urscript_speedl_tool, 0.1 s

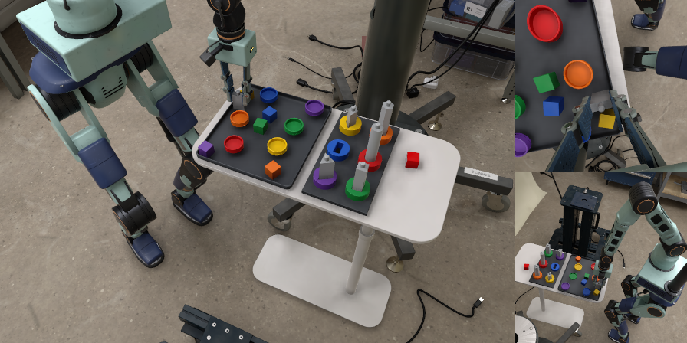R -91 767 842, 0 100 0, -91 0 41, 31. Base. Camera 1519, -4 79 61, 100 6 0

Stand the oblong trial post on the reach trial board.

speedl(in_tool([0.001, -0.004, -0.036, 0.00, 0.00, 0.00]), a=5)
rq_move(253)
set_base([0.000, 0.000, 0.00])
